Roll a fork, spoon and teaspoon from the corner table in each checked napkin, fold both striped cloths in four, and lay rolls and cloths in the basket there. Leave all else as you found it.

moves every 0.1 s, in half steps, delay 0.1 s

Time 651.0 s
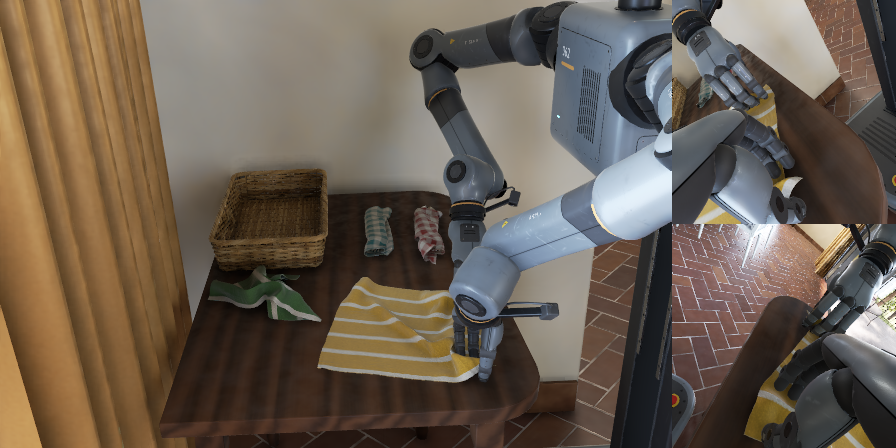C524 R558661522500600500488500401036t517521624i526573625m506574624r485572621e552570624 L551661472500600500488500401031t517477624i526429625m506429625r485429621e584553396

R499474508500508500500t500502500i500498500 L503470494
R500466516500512500500i500501500 L506462483
R502456532500516500500i500502500 L514448464
R500454538500516500500e524442530 L519446458
R501472524e505452509 L513468474
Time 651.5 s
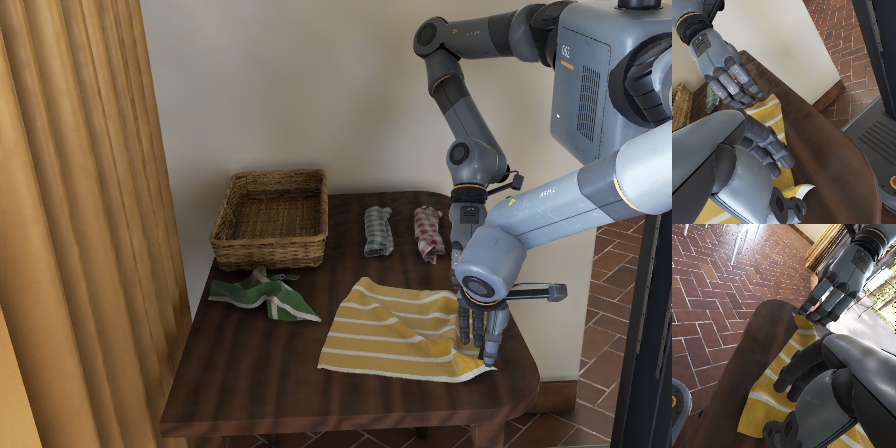C524 R558652526500600500479500402031t517524624i526571625m506571624r485571621e556563629 L553651467500600500488500401031t517477624i526429625m506429625r485429621e592545394

Re498480500 L503492492500500500500
hold
hold
hold
hold
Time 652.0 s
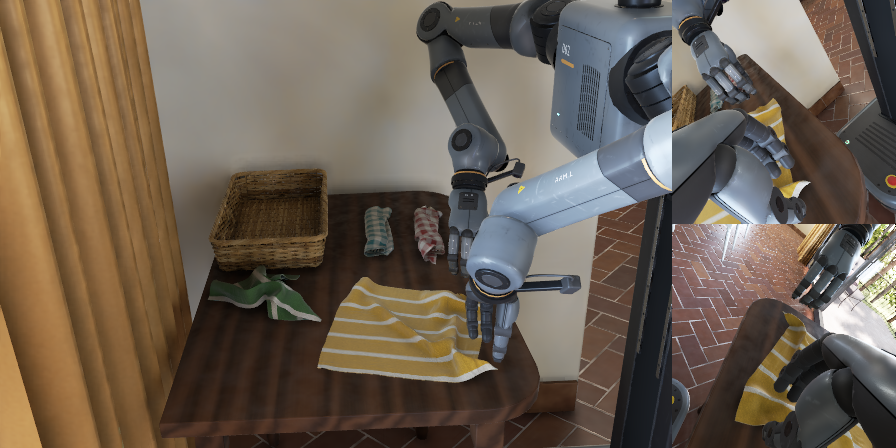C524 R558649529500600500476500403031t517523624i526571625m506571624r485571621e556557631 L554647464500600500488500401031t517477624i526429625m506429625r485429621e596541394

L502498500
R500500500
hold
hold
R500500500500514500500t500501500m500499500r500499500e498504498 L500502504t500498500i500502500m500502500r500502500
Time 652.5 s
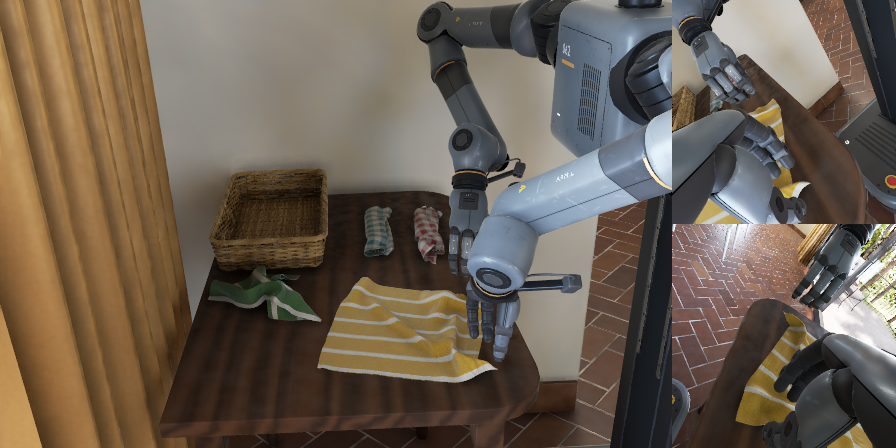C524 R558649529500600500476500403031t517523624i526571625m506571624r485571621e556557631 L554647464500600500488500401031t517477624i526429625m506429625r485429621e596541394

R498500500500526500500t500503500i500499500r500498500e493504493 L501502508
R498500498500528500500t501509498i500496499m500498499e489502491 L501502508i500501500
R498500498500528500500t500502500i500499500m500499500e484500486 L501504508
R498502498500530500500t500507499i500497500m500498500e475496477 L503506508
R498504498500530500500t499496501i500500501m500499501e471492475 L501504508
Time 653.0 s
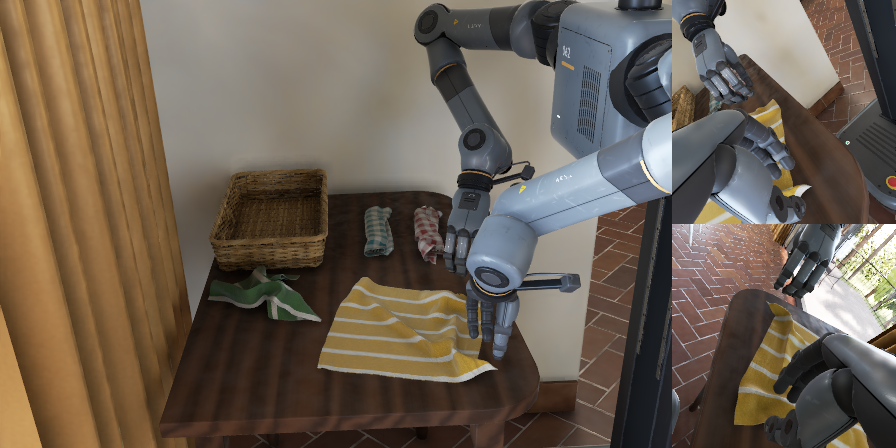C524 R558649529500600500456500410024t517529623i525568624m506569624r485569621e554558629 L554648466500600500488500401028t517475624i526431625m506431625r485431621e596542394

R498504498500530500500e468494467 L501504508
R500504498500530500500i500501500e465494462 L501504506
R500504498500528500500t500498500e463490456 L500506504
R498504498500528500500e460488446 L500506504
R498504498500530500500e459488440 L501506506
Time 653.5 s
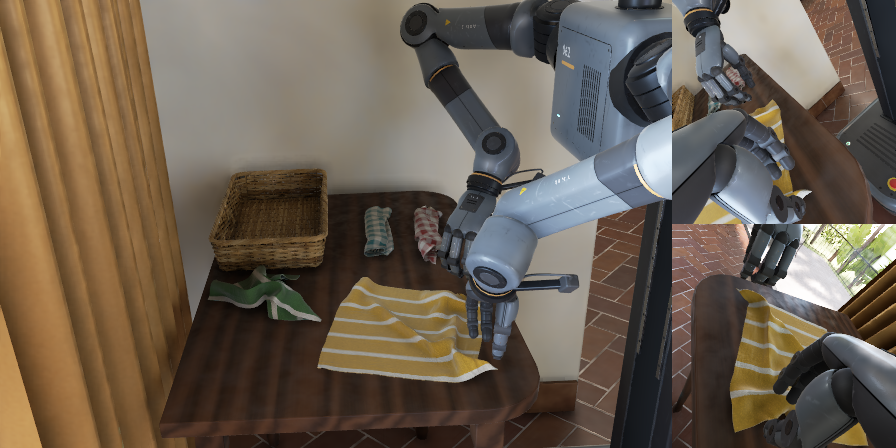C524 R557650528500600500431500428027t516525624i525568625m506568625r485569621e543555616 L555649468500600500488500401028t517475624i526431625m506431625r485431621e594544394

R500504498500530500500e458484436 L501504506
R498506498500530500500e465490438 L500504502
R498506498500530500500e472498445 L500506502
R500506500500528500500 L500506502
R500506500502528500500e502546500 L500506502
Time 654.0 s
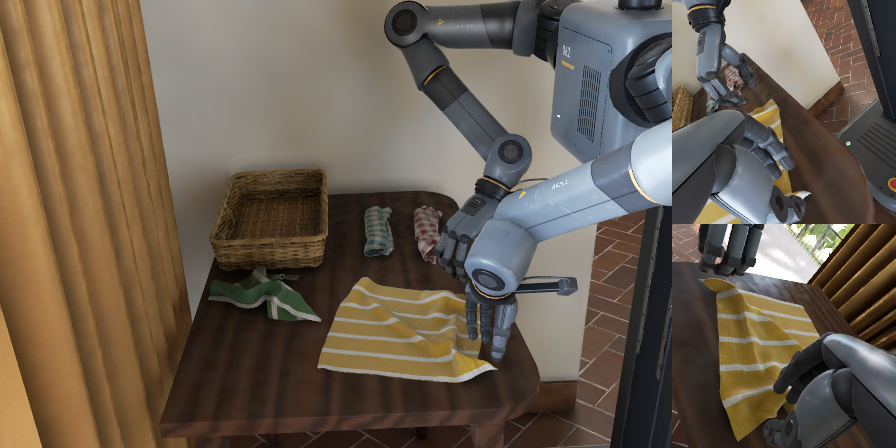C524 R556652528500600499413500450027t517525623i525569625m506568625r485569621e535554602 L555651469500600500488500401028t517475624i526431625m506431625r485431621e593545394

R500506498502530500500e509562511 L500506502
R500508498500530502500e512566515 L502506502
R498510498498528502500e520570516 L502506500
R498512498500528502500e521570512 L500506500
R500514498500530502500e516562498 L500508500
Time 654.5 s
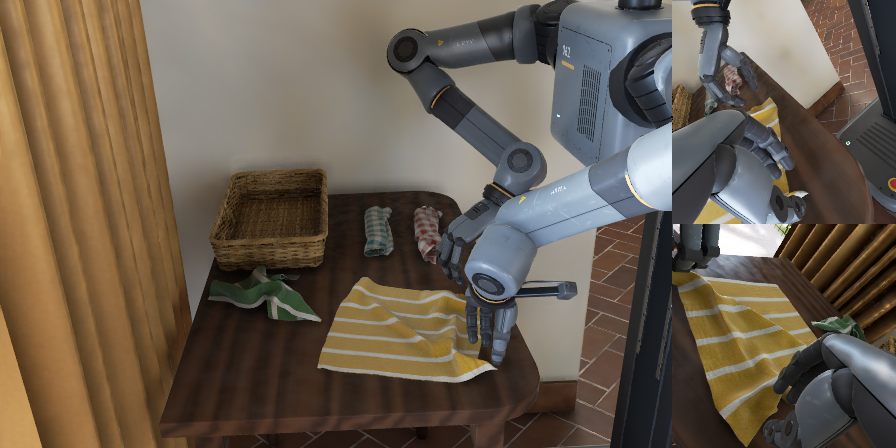C524 R556654528500600500404500474027t517525623i525569625m506568625r485569621e538568605 L555653469500600500488500401028t517475624i526431625m506431625r485431621e592546394

R500518498500530500500e511550487 L500508500
R498518498500530500500e508542483 L500508498
R500516498498528502500e508538485 L500506498
R500510498498516502500 L500504500
hold
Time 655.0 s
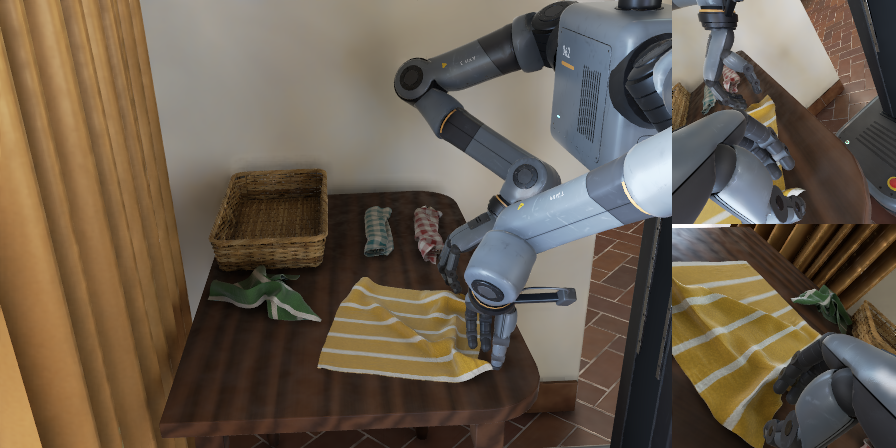C524 R556658527499600500400499502027t517525623i525569625m506568625r485569621e542582603 L555655469500600500488500401028t517475624i526431625m506431625r485431621e591547394

hold
hold
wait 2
L498500500
hold
hold
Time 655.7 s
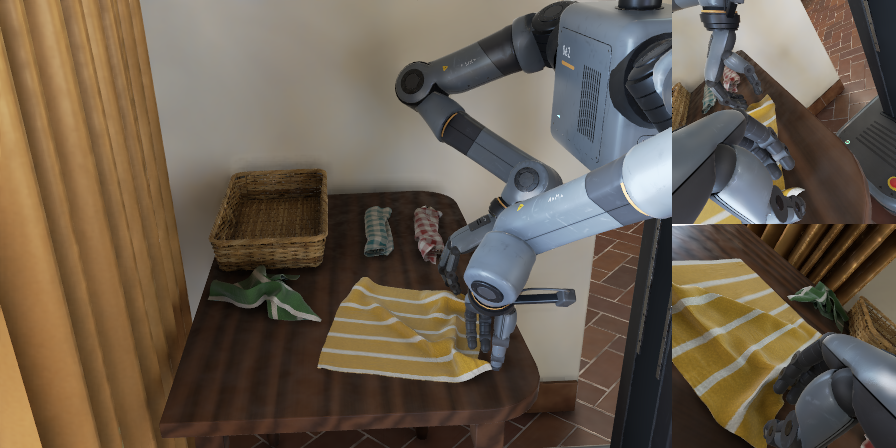C524 R556658527498600500400498503027t517525623i525569625m506568625r485569621e542583602 L555655469500600500488500401028t517475624i526431625m506431625r485431621e591547394

hold
R500508500 L500510500
R500518500 L502518500
R500520500 L502520500
R498516500 L500518500
R498514500 L500514500
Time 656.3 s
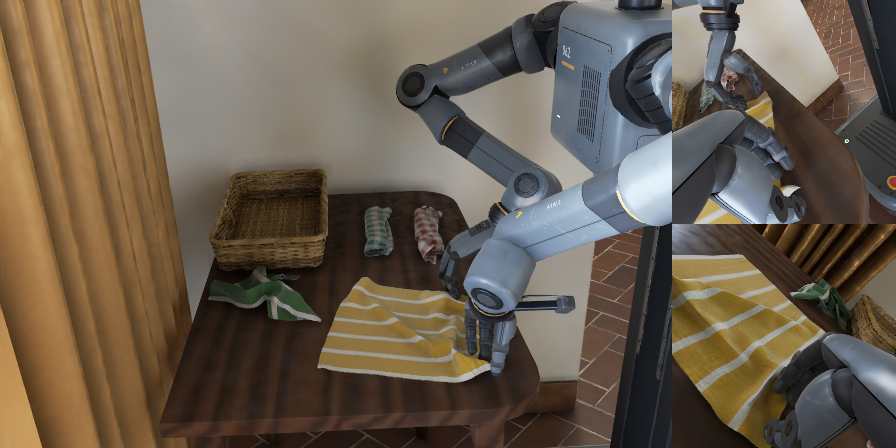C524 R556661527498600500400498503027t517525623i525569625m506568625r485569621e543584602 L555658469500600500488500401028t517475624i526431625m506431625r485431621e589549395

R500512502 L500510500
R500510502 L500510500
R500510502 L500510500
R500512502 L500508500
R498514502 L498504500
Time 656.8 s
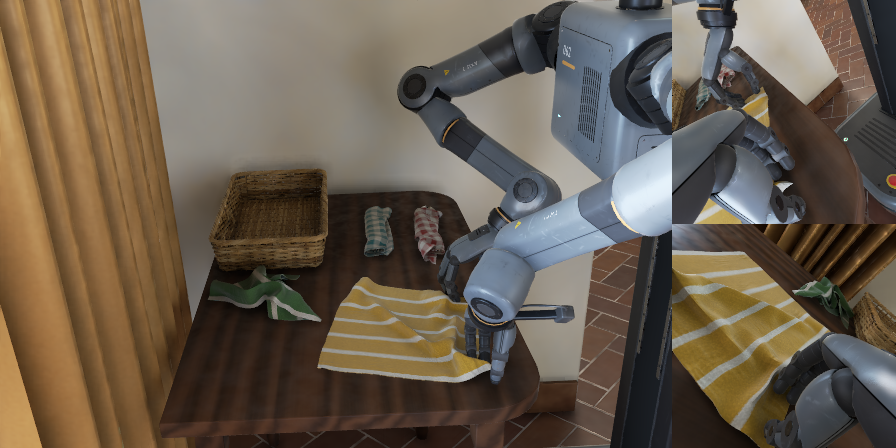C524 R555663527498600499400498503027t516525623i525569625m506568625r485569621e543585602 L555661469500600500488500401028t517475624i526431625m506431625r485431621e588551395

Rt501499501 L498502500
Rm500501500
hold
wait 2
R500514502t501502500i500498500m500498500r500497500 Lt500497500i500503500m500503500r500502500
Rt501504500i500496500m500496500r500495500 Lt500494500i499506500m500505500r500504500
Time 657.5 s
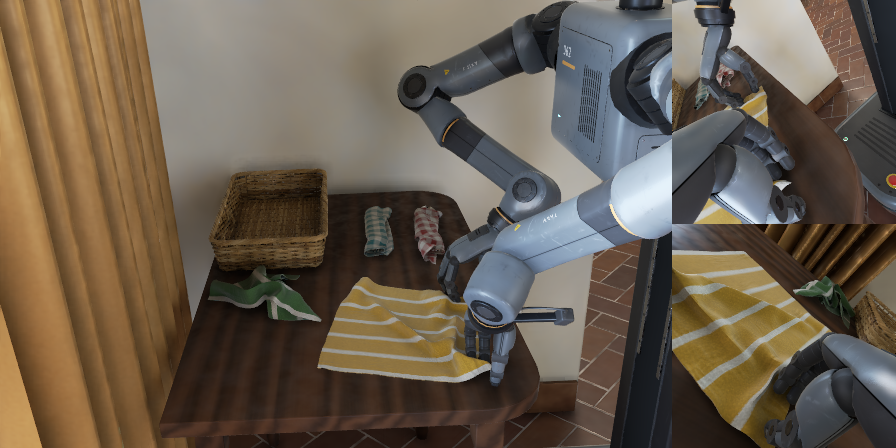C524 R555663527499600499400499503026t516526623i525569625m506568624r485569621e543585602 L555662469500600500488500401028t517475624i526431625m506431625r485431621e588552395

R502514502i500496500m500496500r500495500 Lm500505500r500504500
Rt501504500i500495500m500496500r500495500 Lt500495500i499506500m500505500r500504500
R500514504t501504500i500495500m500496500r500495500 L498500498t500495500i499506500m500505500r500504500
Ri500495500m500496500r500495500 Lt500495500i499506500m500505500r500504500
R500514504t501504500i499495500m500496500r500495500 Lt500495500i499506500m500506500r500504500
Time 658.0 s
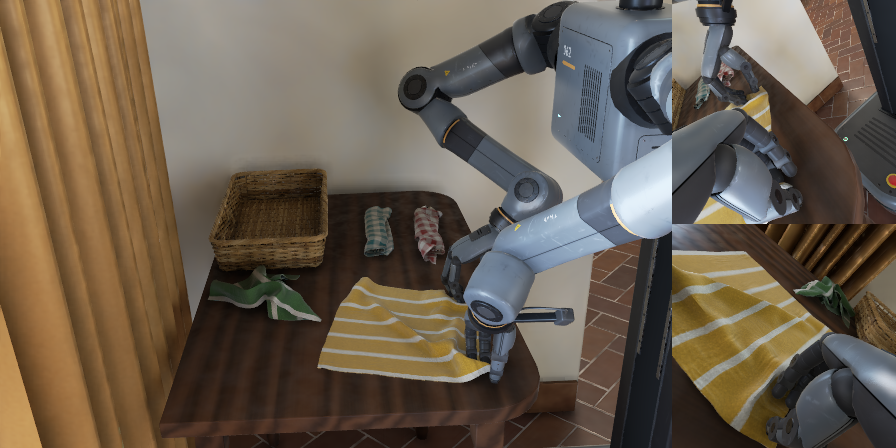C524 R556663527499600499400499503017t516529623i525562625m506562624r486561621e543586602 L555662469500600500488500401011t517467624i525440625m506439625r486437621e588552395

Rt501504500i499495500m500496500r500495500 Lt500495500i499506500m500506500r500504500
Rt501505500i499494499m500496500r500494500 Lt500494500i499507500m500506500r500504500
Rt501505500i499494499m500496500r501494500 Lt500494500i499507499m500506500r500504500
Rt501506500i499495500m500496500r501494500 Lt500494499i499506498m500506499r500504500
Rt501506500i500496500m500496500r500495500 Lt500492499m500506499r500504500
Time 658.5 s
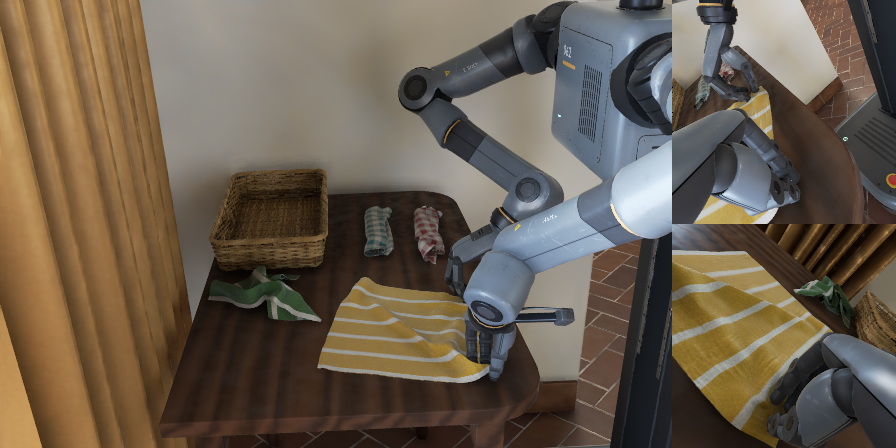C524 R557663527499600499400499503006t516532624i524554625m506555624r487551621e543586602 L555662469500600500488500401000t517462625i524449625m506447626r487444621e588552395

Rt501502500i500495500m500496501 L498500500t501489497i499506498m500504498r501508500
R496514504i500495499m500496500 L498498500t502481493i499510496m500506496
R496512504i500495499m500495500 Lt503475490i499514494m500509495
Rt501508498i500498499m500500499 L498498500
R496510502t502515496i500495498m500499499 L500496500
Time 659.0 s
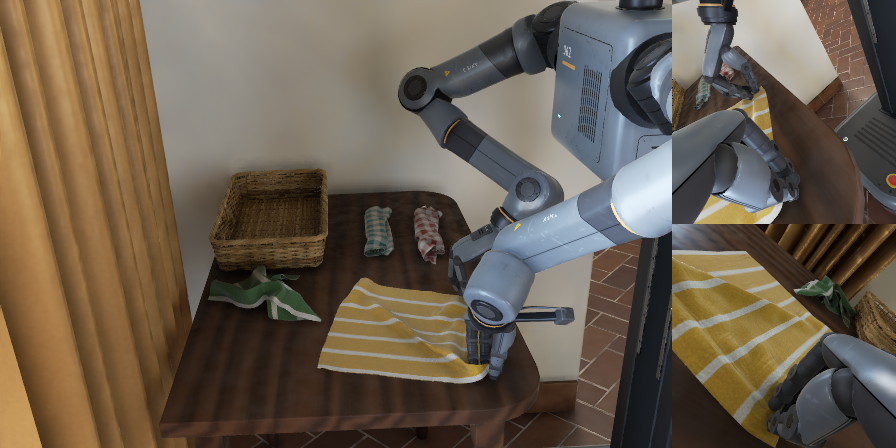C524 R557663527499600499400499503000t516532624i524549624m506549624r487548621e543586602 L555661469500600500488500401000t517459624i524451624m506447626r487451621e588552395

R496508502t503523493i499491496m500497498 L500496500
R496506504t503523492i499491496m500495498 L498496500
R498502504m500495498 L498496500
Rt504519493e495496494
R498502502
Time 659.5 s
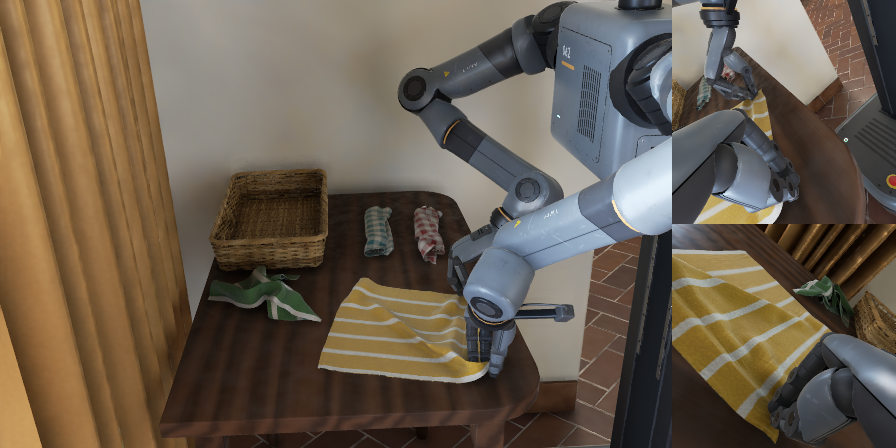C524 R557663527499600499400499503000t515538623i523545623m506550624r487548621e543586602 L555660469500600500488500401000t516460624i524451624m506447626r487451621e588551395

R498502502502500500500
Rt504520493m500495498
hold
hold
Ri499492496m500494497
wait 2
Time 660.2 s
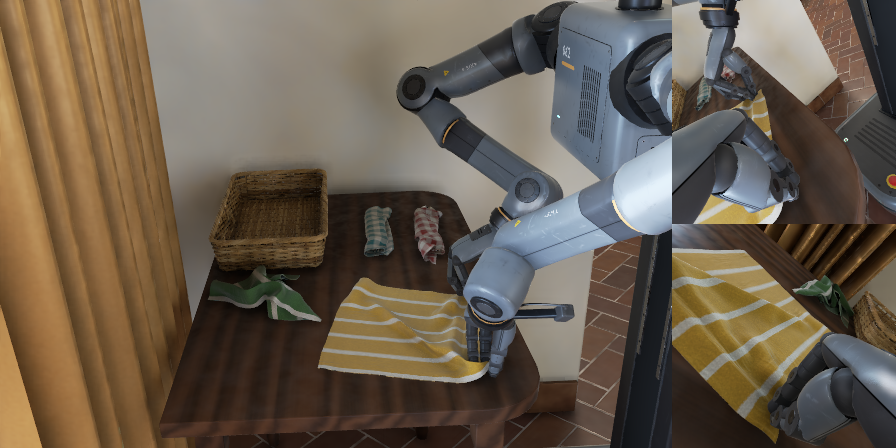C524 R556663527499600500400499503000t515538623i523545623m506550624r487548621e543585601 L555660469500600500488500401000t516460624i524451624m506447626r487450621e588551395

R500496502500498500500 L500494498
R498490504500494500500 L498488496500498500500
R497486506500494500500 L497486494500496500500
R499484506500494500500 L500488496500496500500
R498484504500492498500 L500488496500496500500
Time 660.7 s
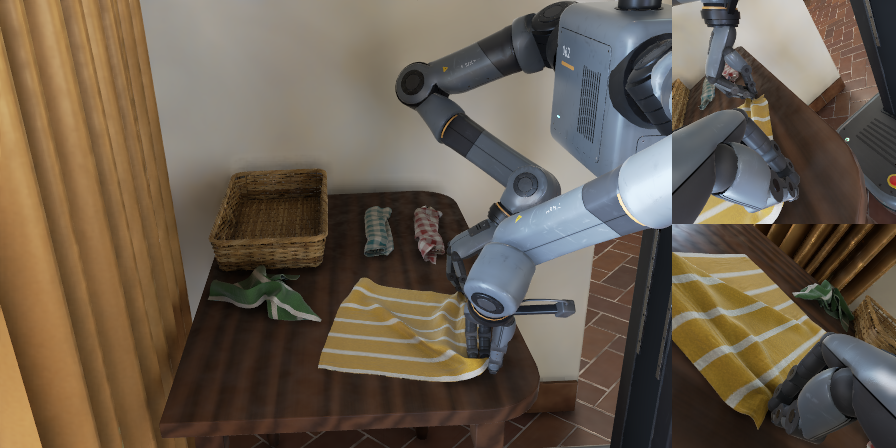C524 R556661528499600500400499500000t515541623i524548624m506548624r487548621e542583603 L554658468500600500490500401000t516460624i524451624m506447626r487451621e590549394

R498484504500492498500i499489495 L500488496500496500500r500501500
R498486504500494500500 L500488496500496500500
R498486502500494500500 L500488496
R498490502i499492496m500497498r500503500 L500492496500498500500
hold
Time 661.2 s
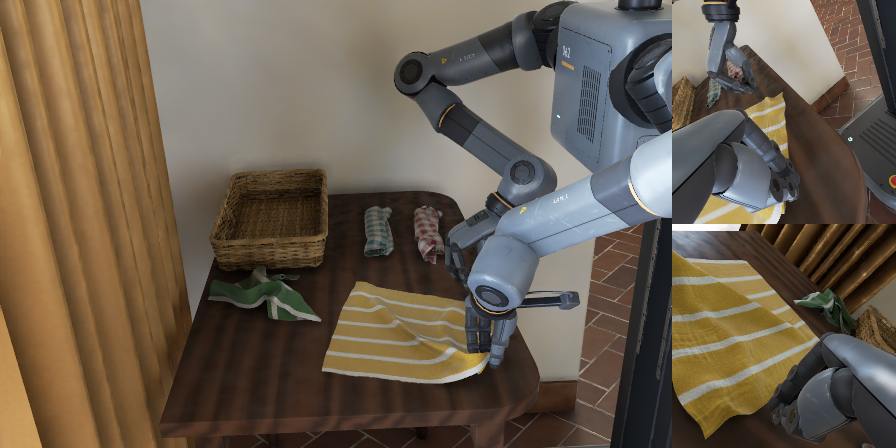C524 R555657529500600500400500493000t515541623i524548624m506549624r487549621e542578606 L554655466500600500493500400000t516460624i524451624m506447626r487452621e593546394

Rt504514495i500494497m500497498
Rt502505498i500498499m500499499
R500502496500498500500t501500500i500501500m500501500
R494502481500488500500e488488485 L500502500
R486502465500476500500t501500499 L500504500500502500500
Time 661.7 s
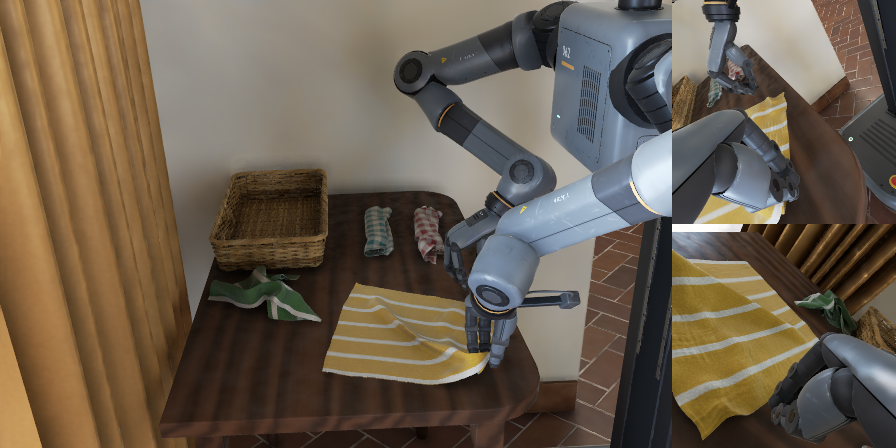C524 R555657527500600500401500490000t515540623i524551624m506551624r487551621e541577605 L554655467500600500493500400000t516460624i524451624m506447626r487452621e593546394

R481504460500472500500 L498506500
R483504462500472500500 L498508500500502500500
R488504469500472500500m500499500 L498506500
R491504477500472500500t501502500e489476489 L500504500
R494506487500476500500 L500506500500502500500
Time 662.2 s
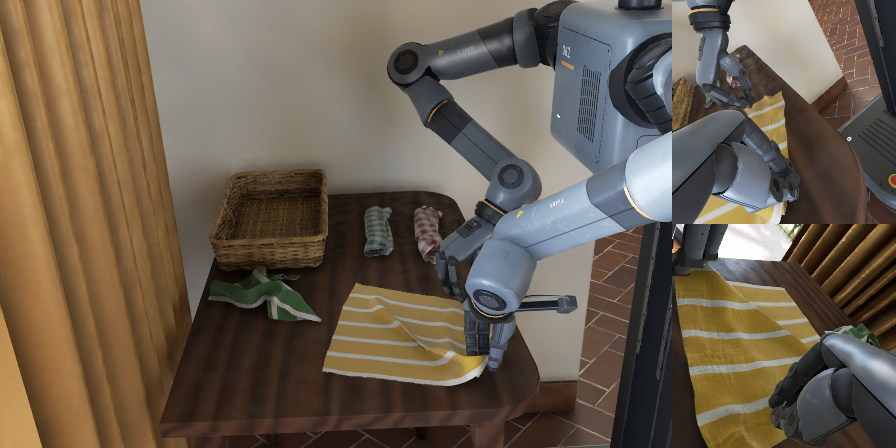C524 R551658519500600500406500466000t516540622i524551624m506551624r487551621e538573601 L554656467500600500492500400000t516460624i524451624m506447626r487452621e592547394

R497506494500484500500 L498506500
R498508498500492500500 L498506500500502500500
R498508500 L500506500
R502510500 L500504500500502500500
R502510500i500499500 L498504498
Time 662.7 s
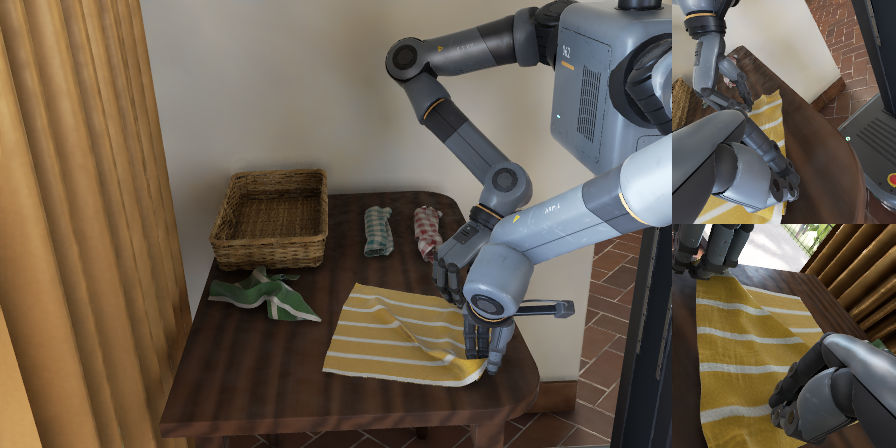C524 R550660517500600500410500456000t516540623i524551624m506550625r487551621e537570600 L553658467500600500490500401000t516459624i524451624m506447626r487452621e590549394

R500510500 L498506498
R500510500t502503500i500498499 L498506500500502500500
R500512502 L498506502
R500512502t502506499i499493498m500497499r500497500 L500504500500502500500
Rt502512496i499489497m500495498 L500502500
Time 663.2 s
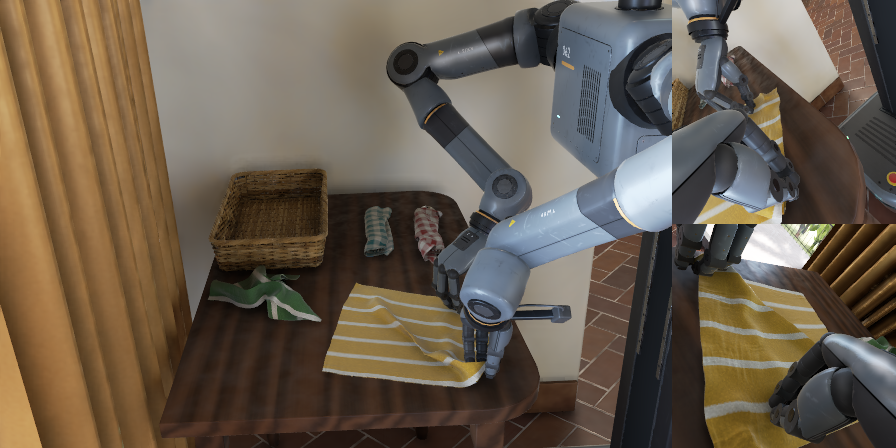C524 R551663517500600500410500456000t516540623i524550625m506550624r487550621e537573600 L553660467500600500488500401000t516459624i524451624m506447626r487452621e589550395

Rt503518492i499486494m500494497
hold
Rt504517493i499488495
R500502500 L500500500
R498502502
R495502511500498500500e499488508 L497502508500502500500
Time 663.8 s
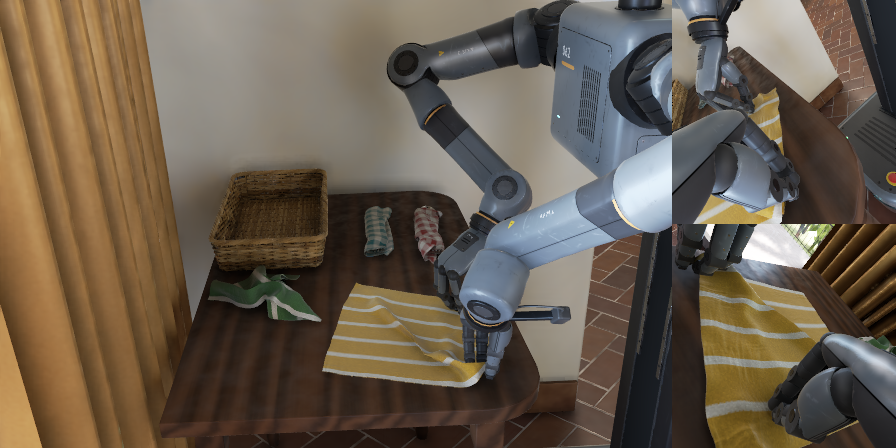C524 R551664517500600500410500456000t515542622i524548624m506548624r487548621e537573600 L553660467500600500488500401000t516459624i524451624m506447626r487452621e589550395

R492502521500494500500 L494502517500504500500
R491502527500494500500 L492500521500504500500
R493502529500494500500e514490537 L492500521498504500500e481506508
R493502529500494500500e519496542 L492502521498504500500e477506507
R493502527500492500500e521496542 L492502521500506500500
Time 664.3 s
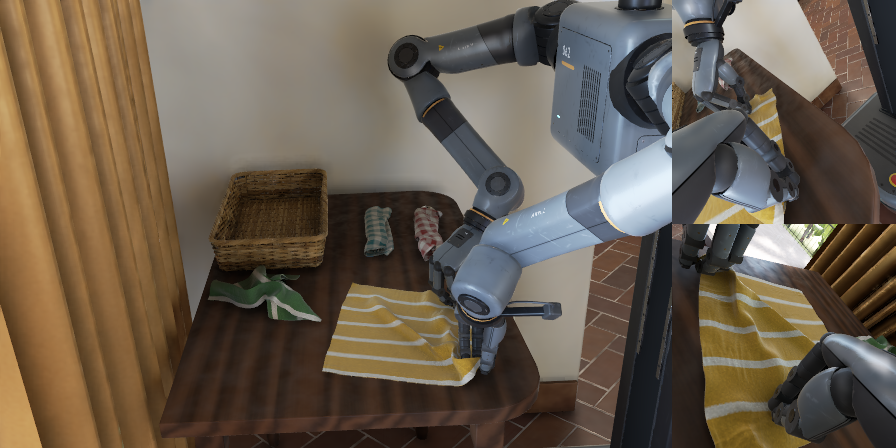C524 R549663523500600500412500452000t515542622i524548624m506549624r487548621e540570608 L551660471500600499485499401000t516459624i524451624m506447626r487452621e584553396

R493502527500492500500e518490538 L492502521
R491502527500494500500e520492534 L492500521500504500500
R491502527500494500500e522492538 L492500521500506500500
R491502529500494500500e524492537 L492502521
R493502529500494500500e524492535 L492502521500504500500
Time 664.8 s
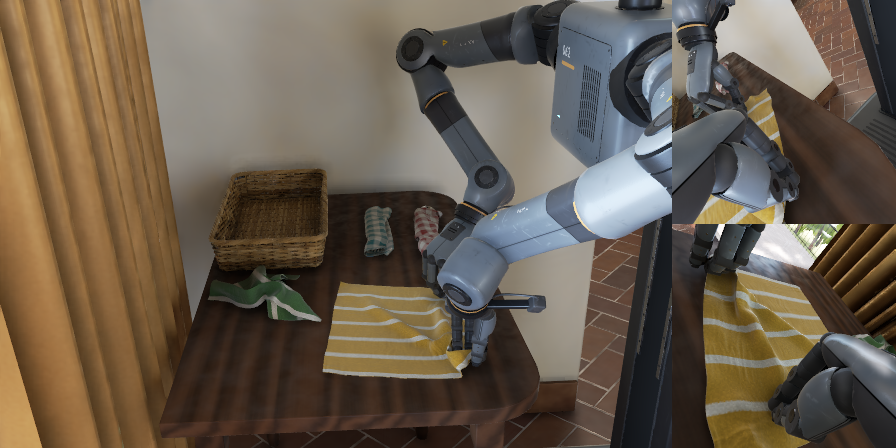C524 R547663530500600500416499446000t515542622i524548624m506549624r487548621e546567618 L549660477500600500480500402000t516459624i524451624m506447626r487452621e579556398

R493502527500494500500e524492531 L492502519500506500500
R491502527500494500500e526492531 L492500519
R491502525500494500500e525494527 L492500519500504502500
R496502517e516496518
Re505498507 L498500504
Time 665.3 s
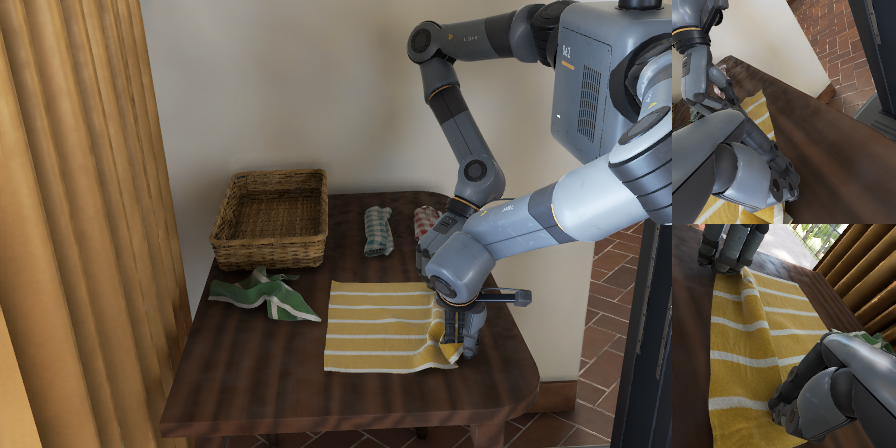C524 R545663536500600500419499442000t515542622i524548624m506549624r487548621e551565625 L547661482500600500476500403000t516459624i524451624m506447626r487452621e575558400

hold
hold
R500502500502502500500 L512500499500502500500
R500502502500506500500 L522500499
R502502500500508500500 L524500501500502498500
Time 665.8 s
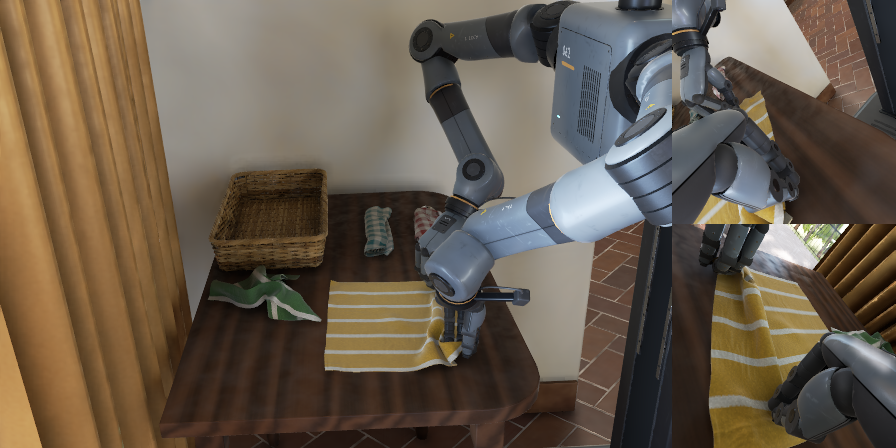C524 R545664537500600500419500442000t515542622i524548624m506549624r487548621e551565625 L548661482499600500475499403000t516459624i524451624m506447626r487452621e575558400

R504502500500508500500 L524502501500504498500
R504502500500508500500 L524502501500504500500
R504502500500508500500 L524500501500504500500
R504502500500508500500 L524500501
R504502500500508498500 L524500501500504500500
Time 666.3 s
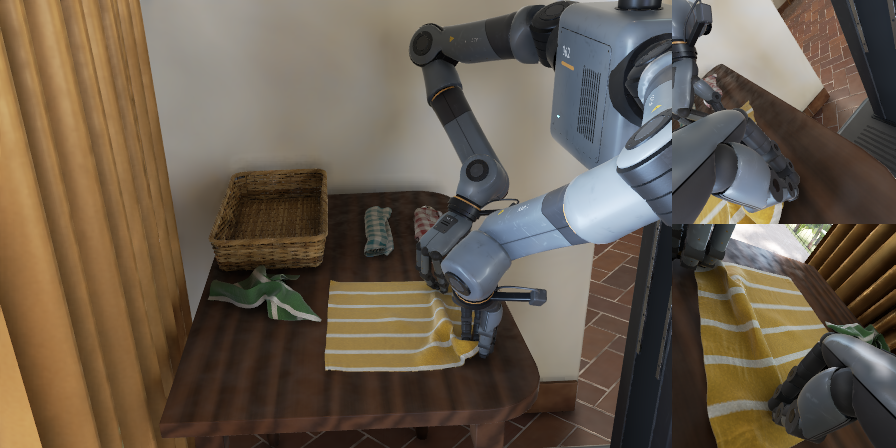C524 R545664537499600500415500448000t515542622i524548624m506549624r487548621e552567625 L555661482500600500472500404000t516459624i524451624m506447626r487452621e577558398

R504502500500506498500 L514500500
L504500500
hold
hold
L500500498500498500500t503481492i499509496m500506496r500497500
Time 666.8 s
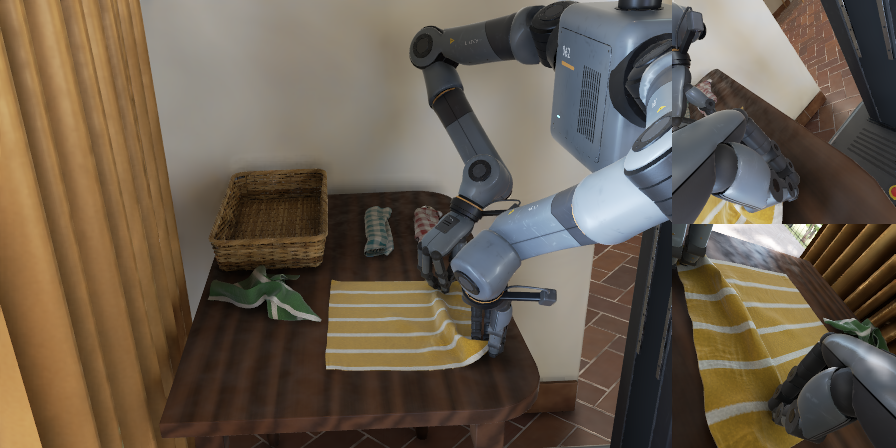C524 R546664537500600500413500452000t515542622i524548624m506549624r487548621e552568625 L558661482500600500471500404000t516459624i524451624m506447626r487452621e578558398

L500500496t501498498i501492502m500494499r499489501
L502500496500498500500t501516500i502478501m500483500r498478502
L502500496t501524501i502474500m500480500r498477500
L500500496500498500500t500525500i502480499m500485499
L500500496t499514499i501489499m500490499r499492499
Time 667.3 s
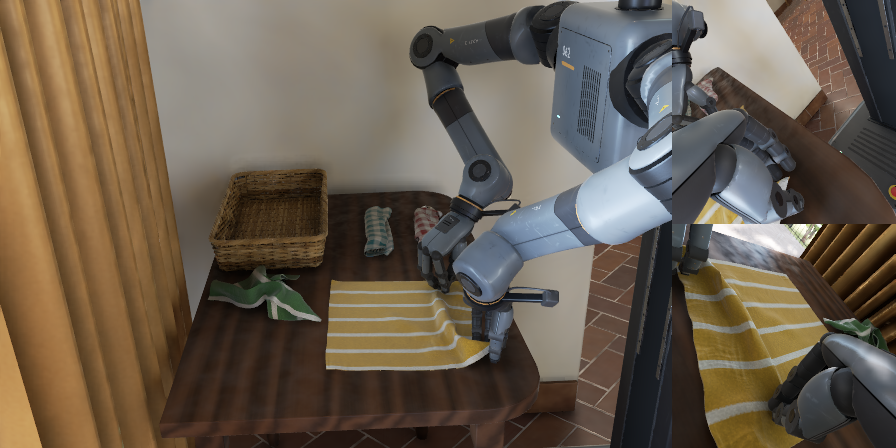C524 R546664537500600500413500452000t515542622i524548624m506549624r487548621e552568625 L558661481500600500472500404031t517476624i526428625m506429625r485429622e579557398

L499500494500496500500r499494499
L501500494t500502500i500499500
L502500496500498500500
L500500496500498500500r500499500
L500500496
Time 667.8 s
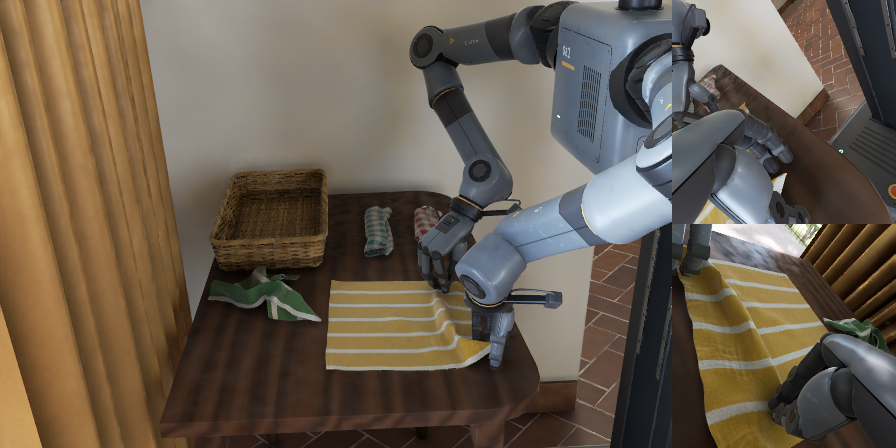C524 R546664537500600500413500452000t515542622i524548624m506549624r487548621e552568625 L558661480500600500475500403047t517485624i526422625m506422625r485422621e581557397

L500500496500498500500
hold
hold
hold
L501492508
L502486514
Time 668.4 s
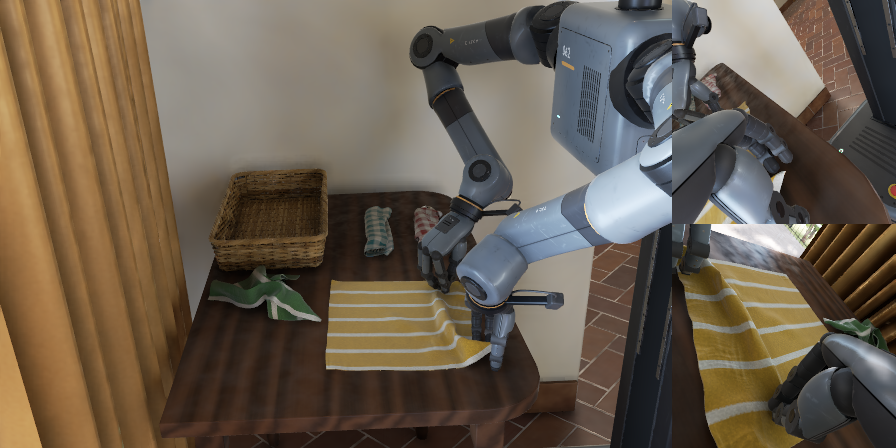C524 R546664537500600500413500452000t515542622i524548624m506549624r487548621e552568625 L558661479500600500476500403047t517485624i526422625m506422625r485421621e581556397

L502486514
R500504500 L499490510
L493494507498498500500
L485498506494494501500
L474500505490492501500
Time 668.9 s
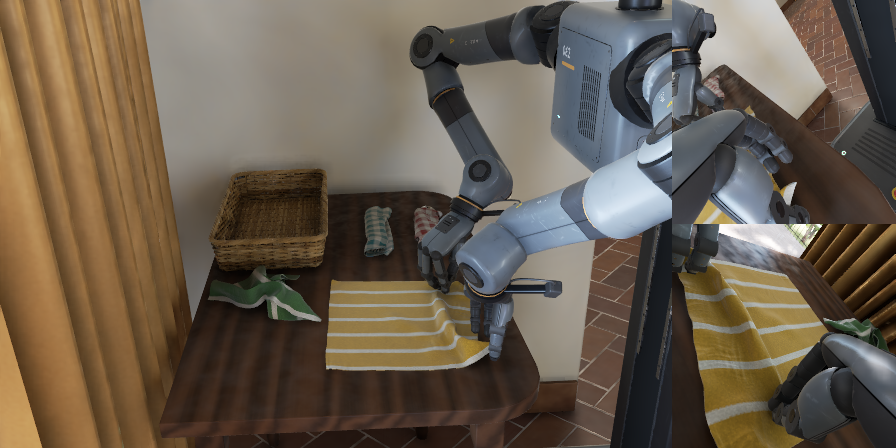C524 R546664537500600500413500451000t515542622i524548624m506548624r487548621e552568625 L557658482500600498477498403047t517485624i526422625m506422625r485421621e580556397

L468500506488492503500
L470500505488492503500
L476500505490494501500
L488502501494496501500
L496506500
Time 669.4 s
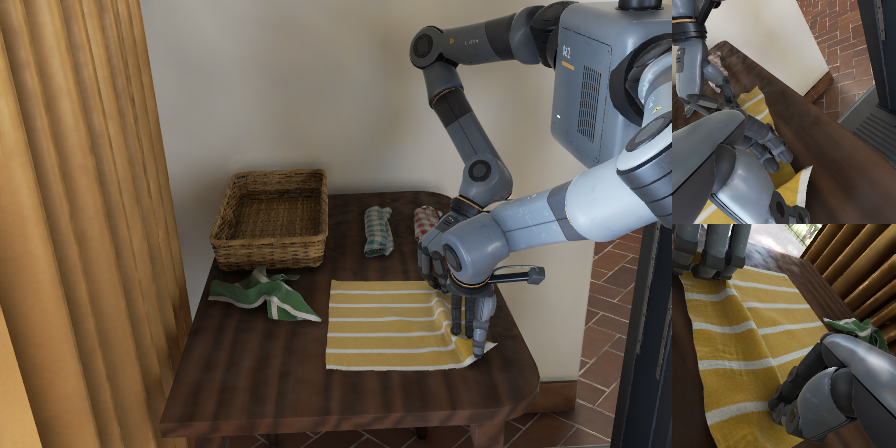C524 R546664537500600500413500451000t515542622i524548624m506548624r487548621e552568625 L550658483499599489484489402047t517485624i526422625m506422625r485421621e577559399

L500508500
L500510500
L500514500
L500514500
L500508500
